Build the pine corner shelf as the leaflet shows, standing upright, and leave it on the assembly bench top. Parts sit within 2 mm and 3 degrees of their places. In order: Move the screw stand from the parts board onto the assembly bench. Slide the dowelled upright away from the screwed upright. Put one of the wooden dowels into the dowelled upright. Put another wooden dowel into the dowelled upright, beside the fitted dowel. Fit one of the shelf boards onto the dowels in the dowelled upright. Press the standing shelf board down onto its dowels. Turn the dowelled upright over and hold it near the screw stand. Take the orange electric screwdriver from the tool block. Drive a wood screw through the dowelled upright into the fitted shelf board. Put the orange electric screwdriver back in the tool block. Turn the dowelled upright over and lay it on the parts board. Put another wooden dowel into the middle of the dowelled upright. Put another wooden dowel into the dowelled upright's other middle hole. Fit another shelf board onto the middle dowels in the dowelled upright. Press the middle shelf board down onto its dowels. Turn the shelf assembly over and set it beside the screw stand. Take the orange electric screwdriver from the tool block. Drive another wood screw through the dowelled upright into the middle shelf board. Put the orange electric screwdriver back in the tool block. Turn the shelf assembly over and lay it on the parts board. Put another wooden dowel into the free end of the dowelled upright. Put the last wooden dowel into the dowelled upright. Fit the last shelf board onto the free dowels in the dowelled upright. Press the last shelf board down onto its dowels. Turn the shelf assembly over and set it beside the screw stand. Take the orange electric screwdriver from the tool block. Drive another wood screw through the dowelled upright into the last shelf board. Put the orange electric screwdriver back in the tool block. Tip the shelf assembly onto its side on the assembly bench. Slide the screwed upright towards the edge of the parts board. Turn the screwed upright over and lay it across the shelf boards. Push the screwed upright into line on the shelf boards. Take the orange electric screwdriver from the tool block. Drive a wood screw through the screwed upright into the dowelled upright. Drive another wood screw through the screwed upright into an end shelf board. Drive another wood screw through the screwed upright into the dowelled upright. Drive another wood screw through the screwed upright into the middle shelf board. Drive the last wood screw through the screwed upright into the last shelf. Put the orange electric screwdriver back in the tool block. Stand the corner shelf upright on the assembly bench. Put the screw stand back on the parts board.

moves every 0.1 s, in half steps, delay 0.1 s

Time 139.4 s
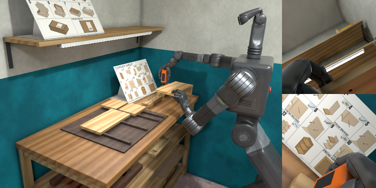C520 R552636726500600500411500545050t515512625i521578626m504577625r488577622l473573609e637585670 L559638633426490567492600506011t516464623i524438624m506439626r490457556l478458551e573641531

Ri500494500m500499500r500495500l500495500
Rt500501500i500499500r500495500l500498500
Rt501511499i500496499m500497499l500503500
Rt501522497i500491498m500494498r500497499
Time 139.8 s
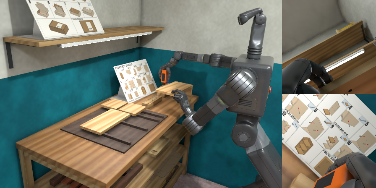C520 R552636726500600500411500545049t515510625i521574626m504575626r488572622l472567609e637585670 L559638633426490567492600506011t516465623i523438624m504439626r490457556l478458551e573641531

Rt502530494i500485496m500491497r500495499 Lt502477490
Rt501520496i500484496m500490497r500494498
Rt501522495i499480496m500486497l500497500
Rl500496500
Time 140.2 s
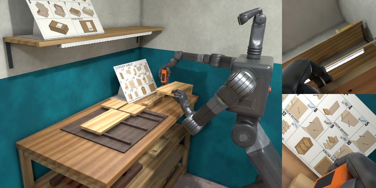C520 R552636726500600500411499545037t516521624i521573625m504573625r487570622l472571609e637585670 L559638633426490567492600506011t515465623i523438624m504439626r490457556l478458551e573641531

hold
Ri500481495
hold
hold
